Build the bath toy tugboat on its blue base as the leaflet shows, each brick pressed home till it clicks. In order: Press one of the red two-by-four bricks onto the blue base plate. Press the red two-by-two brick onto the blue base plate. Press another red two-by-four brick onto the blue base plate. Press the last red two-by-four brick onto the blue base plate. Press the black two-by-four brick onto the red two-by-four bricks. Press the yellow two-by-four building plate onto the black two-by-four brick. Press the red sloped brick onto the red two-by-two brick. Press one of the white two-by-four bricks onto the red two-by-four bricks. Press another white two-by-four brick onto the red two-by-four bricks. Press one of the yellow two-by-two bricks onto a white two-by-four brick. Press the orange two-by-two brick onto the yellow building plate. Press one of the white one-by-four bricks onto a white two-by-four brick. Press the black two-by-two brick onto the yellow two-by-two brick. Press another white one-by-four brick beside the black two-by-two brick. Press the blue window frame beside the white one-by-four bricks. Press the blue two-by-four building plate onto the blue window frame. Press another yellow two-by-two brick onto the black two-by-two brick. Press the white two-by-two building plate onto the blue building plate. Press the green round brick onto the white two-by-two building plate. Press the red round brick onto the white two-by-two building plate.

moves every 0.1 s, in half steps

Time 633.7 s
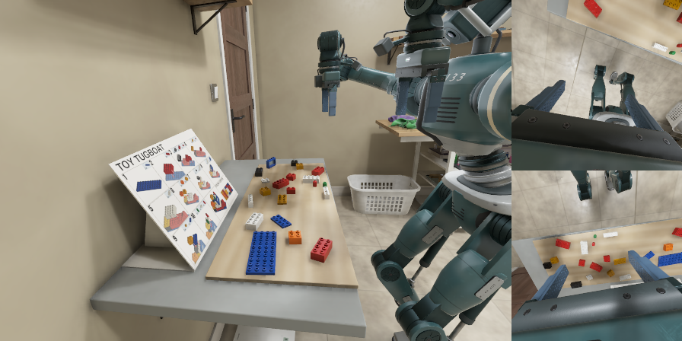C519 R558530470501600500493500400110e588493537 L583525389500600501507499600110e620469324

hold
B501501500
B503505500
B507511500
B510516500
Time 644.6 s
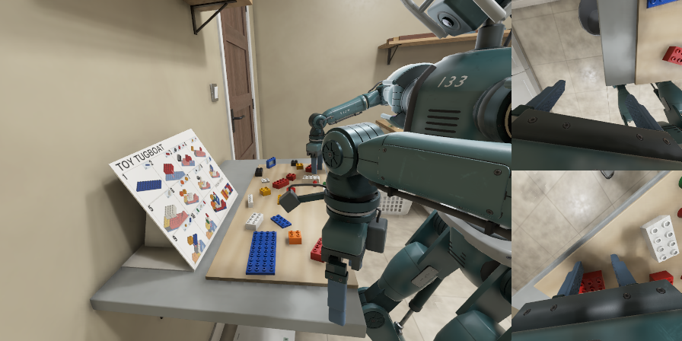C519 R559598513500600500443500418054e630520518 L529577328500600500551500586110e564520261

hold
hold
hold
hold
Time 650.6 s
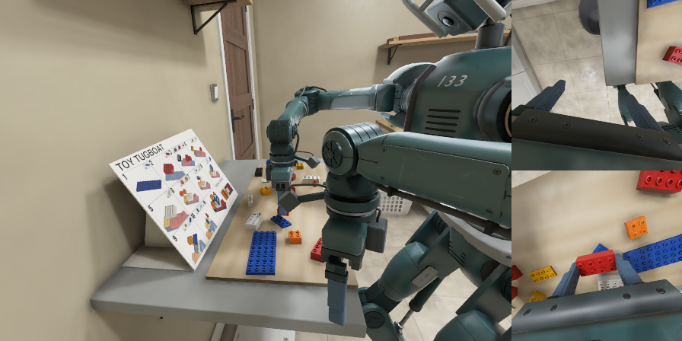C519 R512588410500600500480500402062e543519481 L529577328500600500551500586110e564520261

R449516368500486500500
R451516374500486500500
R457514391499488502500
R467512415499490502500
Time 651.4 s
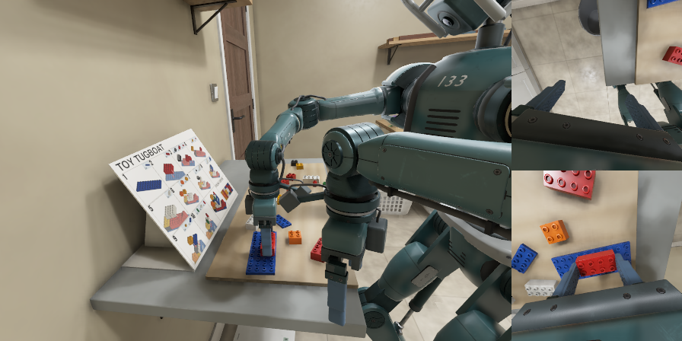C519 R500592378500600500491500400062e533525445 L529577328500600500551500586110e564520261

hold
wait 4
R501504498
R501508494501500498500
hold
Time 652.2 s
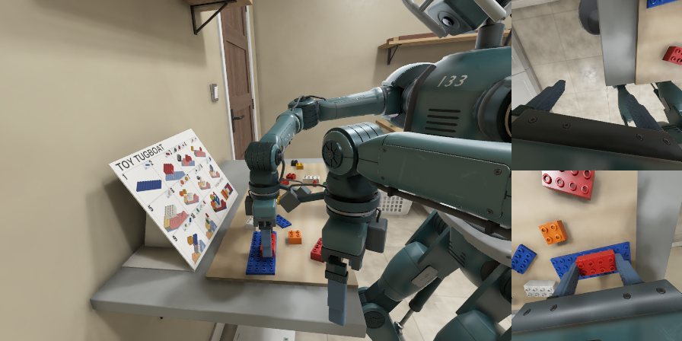C519 R500593377500600500491500400062e533525444 L529577328500600500551500586110e564520261

R500504498
R500506500
R500510500
R500512500
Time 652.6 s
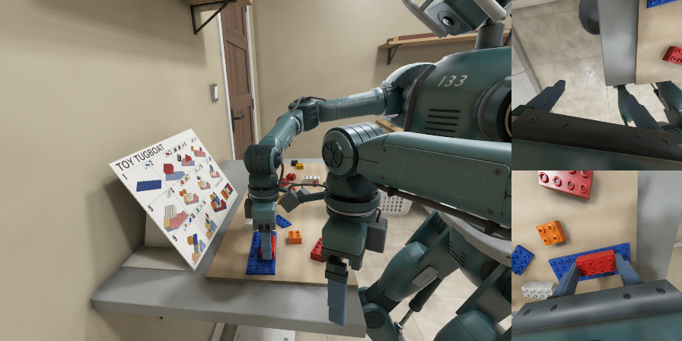C519 R500594377501600501491501400062e533526443 L529577328500600500551500586110e564520261

R500510500
R502514501
R504522501
R505530503
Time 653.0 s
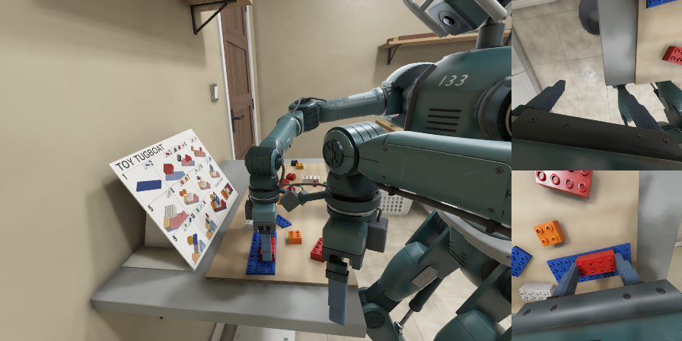C519 R500595377500600500491500400062e533527444 L529577328500600500551500586110e564520261

R505538505503498497500
R507538504
R505534503
R504522501501498498500
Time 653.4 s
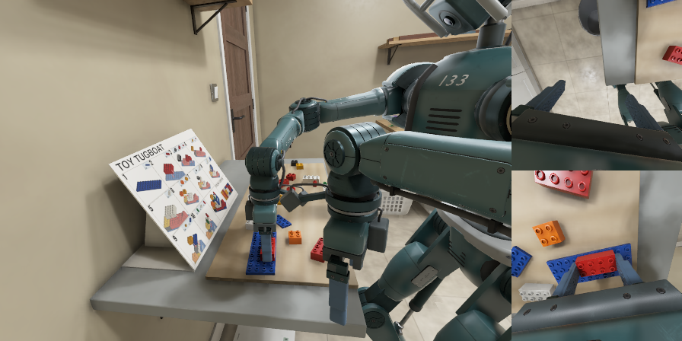C519 R500596377500600500491500400063e533527443 L529577328500600500551500586110e564520261

R502510500
R502506500
hold
R502506500500500500500
hold
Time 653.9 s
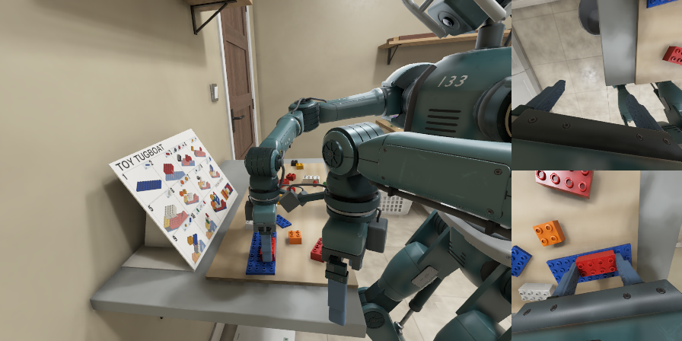C519 R500596377500600500492500400062e533527443 L529577328500600500551500586110e564520261

hold
R502502500
R502498500500500500500
hold
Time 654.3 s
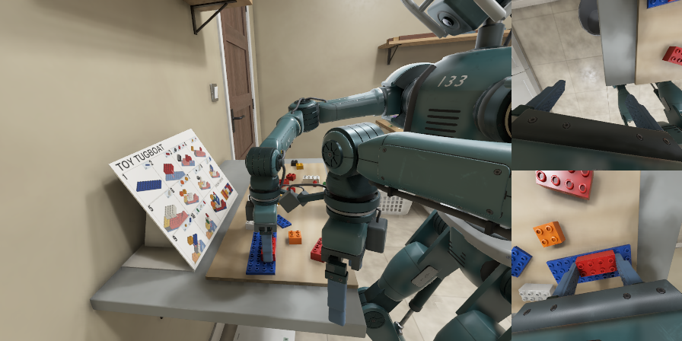C519 R501595377500600500492500400062e533527443 L529577328500600500551500586110e564520261

hold
R500502500
R500508500
R500514500
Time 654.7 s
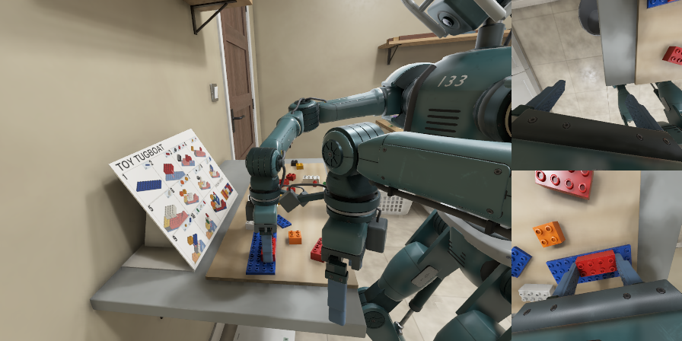C519 R501596377500600500492500400062e533527443 L529577328500600500551500586110e564520261

R502520501502500500500
R505528503
R505536503501500498500
hold
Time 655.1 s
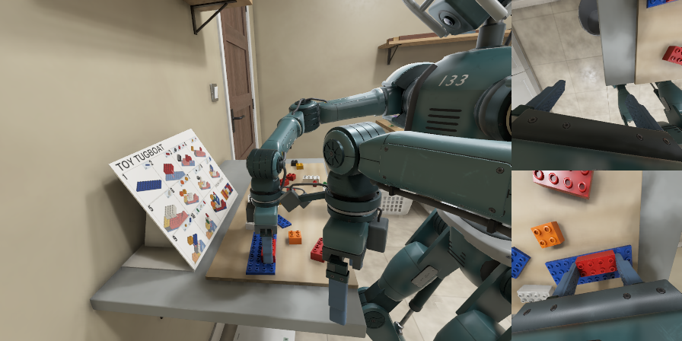C519 R501597377499600500492500400062e533527443 L529577328500600500551500586110e564520261

hold
R502516501
R500504500501500498500
R500502500
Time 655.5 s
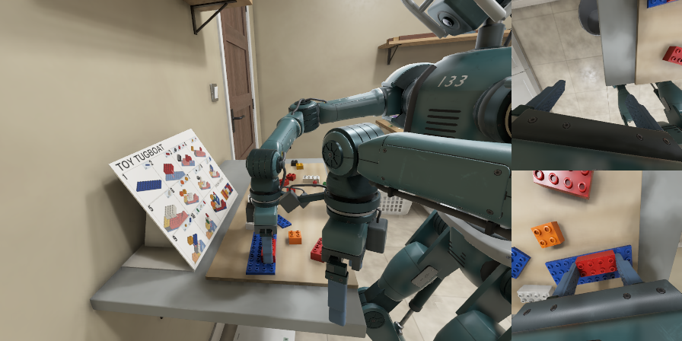C519 R501597377500600501492500400062e533527443 L529577328500600500551500586110e564520261

hold
R500502500500500500500
hold
hold
R500502500500500500510
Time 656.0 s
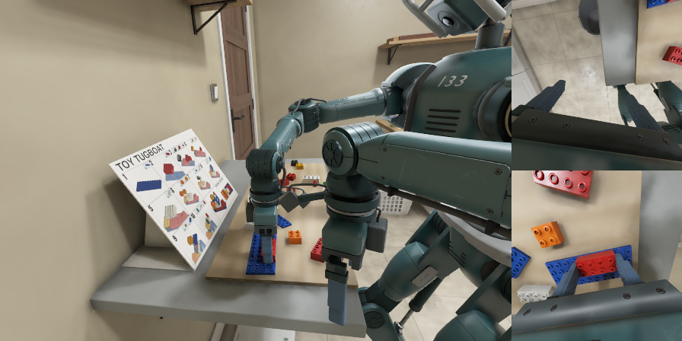C519 R501597377500600500492500400062e533527443 L529577328500600500551500586110e564520261

R500502500500500500509
R500502500
hold
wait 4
R500490500
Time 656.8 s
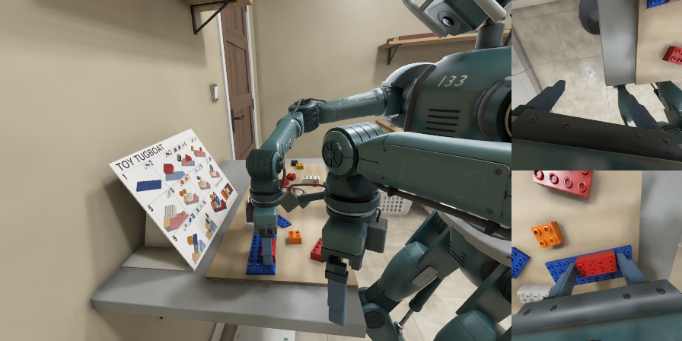C519 R501597377500600500492500400071e533527443 L529577328500600500551500586110e564520261

R500478502
R503460512500506500500
R506444525500512500472 L501500504500500500465
R510434549500522500500 L500500518
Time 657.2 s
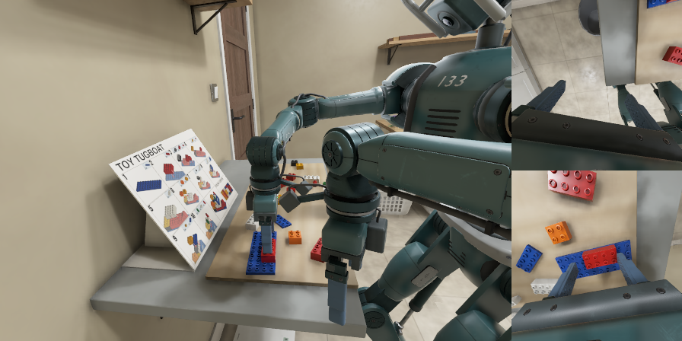C519 R501589379499600501487500401070e532523447 L529577328500600500551500586104e564520261

R516432572500534500500 L502500541
R522430600500546500500 L503502578e431496548
R528434621500556498500 L504504610e407494572
R530450631498560499500 L506516624500502502500
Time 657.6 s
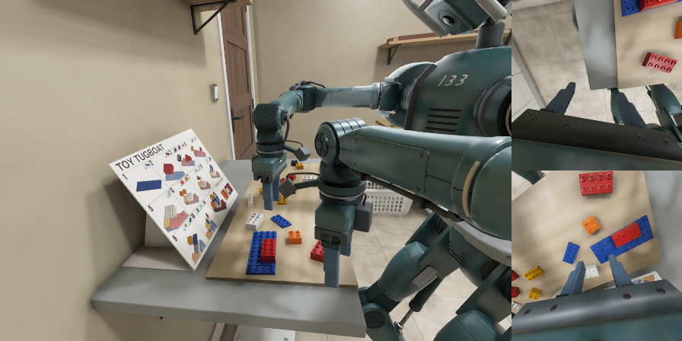C519 R505574399499600501457500410043e537514468 L530577343500600500551500586075e550520271

R531466636500564498500e558478620 L507532630
R531482635500564498500e569484613 L507542628500500500500
R531494635500562498500 L506544618
R529500637500562500500 L505538589
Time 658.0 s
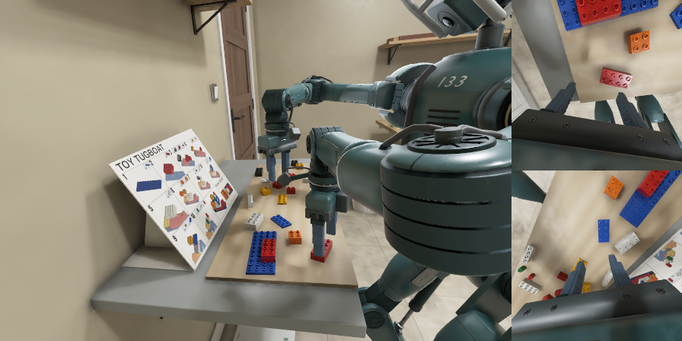C519 R512569429500600500420499439043e551511493 L531585370500600499552500586075e532525295

R529502637502564500500 L504526557
R530508633500562498500 L502514524
R531518635500562498500
R531534635500562500500 L500500500
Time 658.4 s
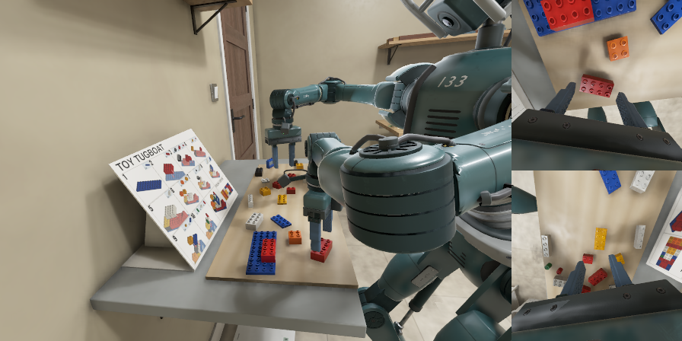C519 R518571458500600500401500483043e573514511 L532589378500600500552500586075e529527303

R528546633500562500500e597514542
R528556633500562500500
R527558625502558500500
R525560609501550498500
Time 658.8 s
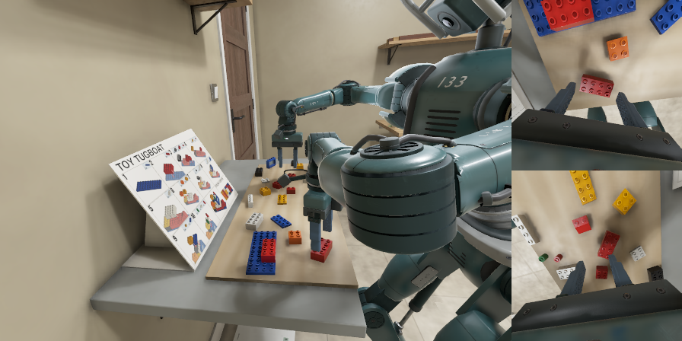C519 R525582487500600500404500529043e593518518 L532589378500600500552500586075e529527303

R519554586500538500500
R512540559500526500500
R509524535502516500500
R504512516502508500500
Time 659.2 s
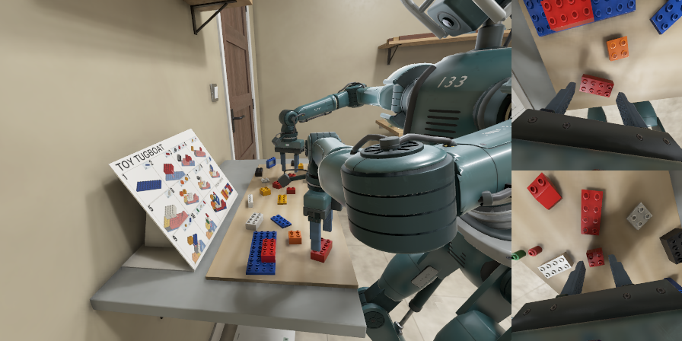C519 R528591500500600500413500549043e599520520 L532589378500600500552500586075e529527303

hold
hold
hold
hold
R499508496 L500512500
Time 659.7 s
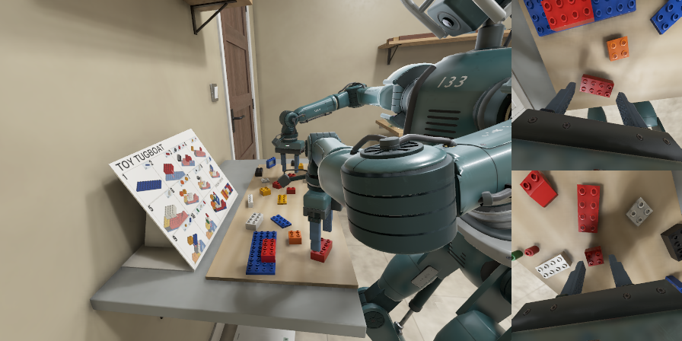C519 R528592501500600500413500550043e599520520 L532589378500600500552500586075e529527303

R501518494 L500524500500502502500
R501526496 L500530500
R502526500 L500530500
R500520500 L500522500
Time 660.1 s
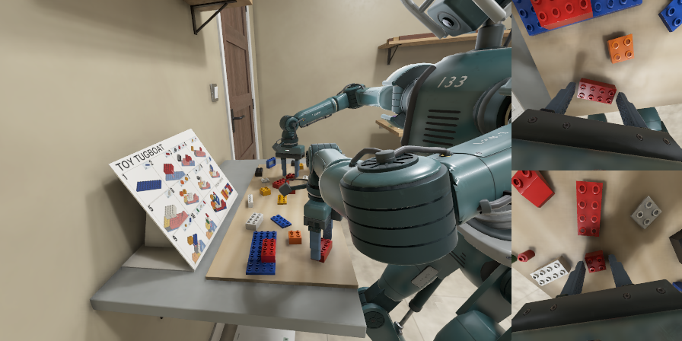C519 R528597500501600500413500550043e598521520 L532595378499600500552500585075e530530303

R500512500500500500476 L500514500500500500476
hold
hold
hold
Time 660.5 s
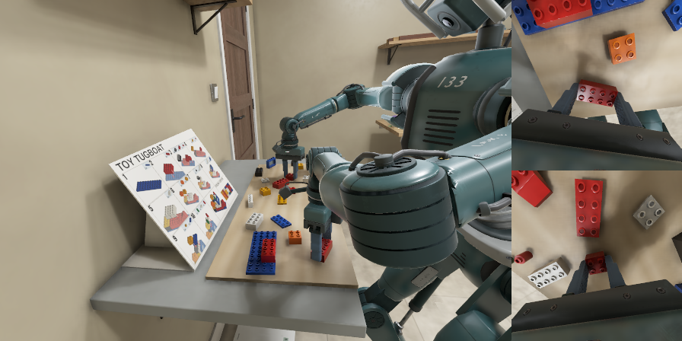C519 R528598500500600500413500550031e598521519 L532596378499600500552500585063e530531303

hold
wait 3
L485478499500494500500
L467454500500488500500
L438440501500480500500
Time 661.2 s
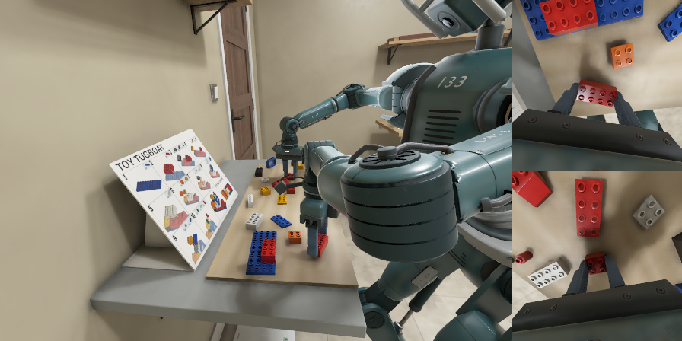C519 R528598500500600500413500550030e598521519 L528591378499600500549500587063e530529303

L416442500500472500500
L402464501500468498500
L397492501500466500500
L401512500500466502500
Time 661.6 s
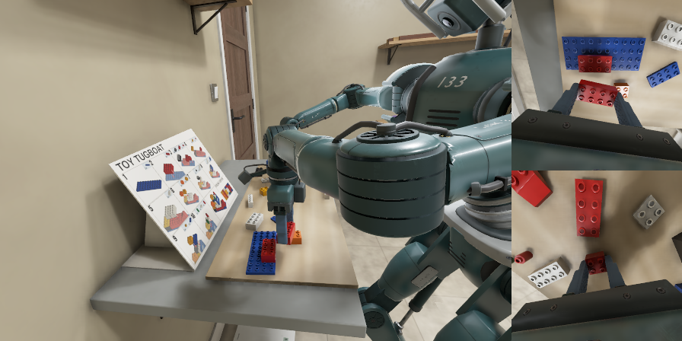C519 R528598500500600500413500550030e598521519 L508584378500600500528500596063e528525306

L407518500499468502500
L430518501499478502500
L455516501500486502500
R500500500 L479510499
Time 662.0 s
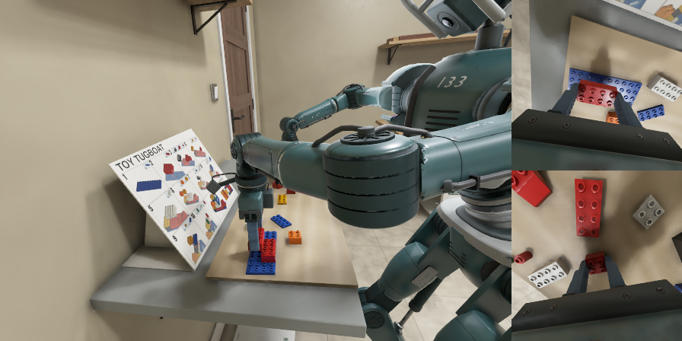C519 R528598500500600500413500550030e598521519 L493587379500600500510500599063e527526311

L494504499500498500500
hold
hold
hold
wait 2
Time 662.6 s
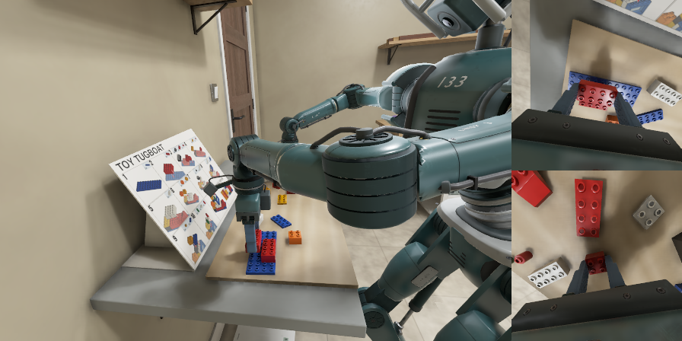C519 R528598500500600500413500550030e598521519 L492587378500600500509500600063e527527312

L501504504
L499508506502502500500
L499518504
L500524502
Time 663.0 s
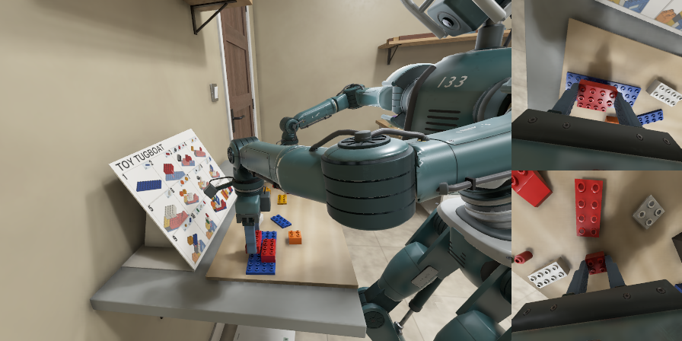C519 R528598500500600500413500550030e598521519 L492589379500600501510499599063e527528312

L504524499
L504518499
L502510500
L502508500
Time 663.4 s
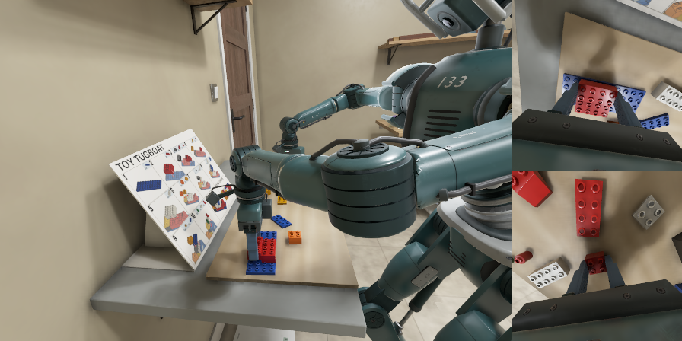C519 R528598500500600500413500550030e598521519 L492593379500600501510499599063e527530312

L501514498
L503522497498500499500
L503530495
L505538495499500496500
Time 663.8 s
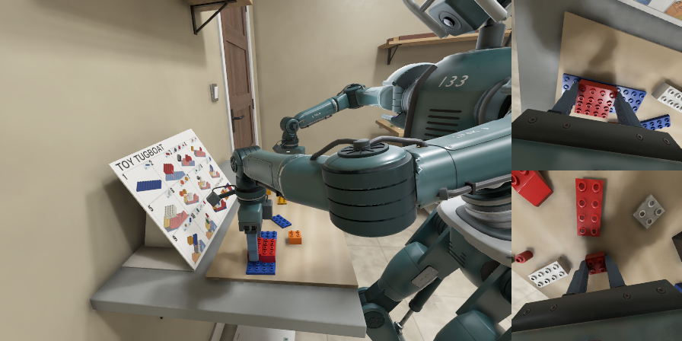C519 R528597500500600500413500550030e598521519 L492594379499600500510500599063e527530313

hold
L505536495
L503522497
L500508498500500498500
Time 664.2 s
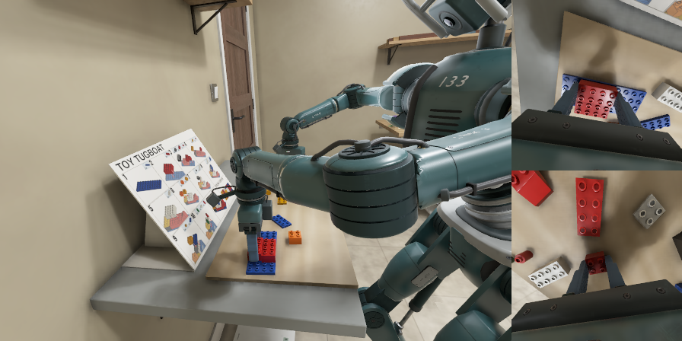C519 R528598500500600500413500550030e598521519 L492594379500600501510499599063e527530313

L500506498
hold
hold
L500500498
L500496498
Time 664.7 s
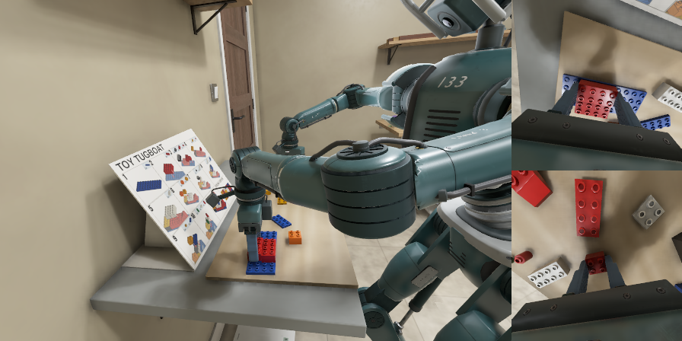C519 R528598500500600500413500550030e598521519 L492594379500600500510499599063e527530313

hold
hold
L500502500
L500506500
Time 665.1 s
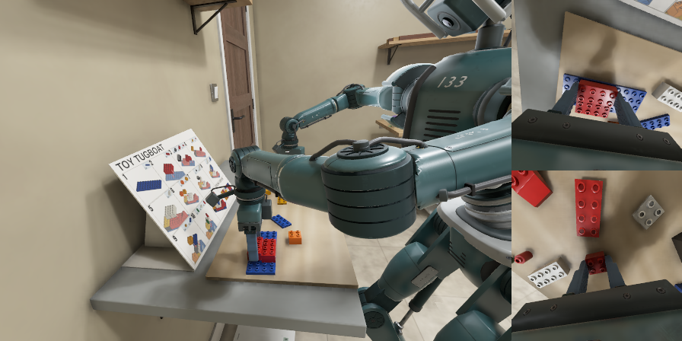C519 R528598500500600500413500550030e598521519 L492594379501600501510499599063e527530312

L501514498
L503520497
L505528495498500499500
L505536495
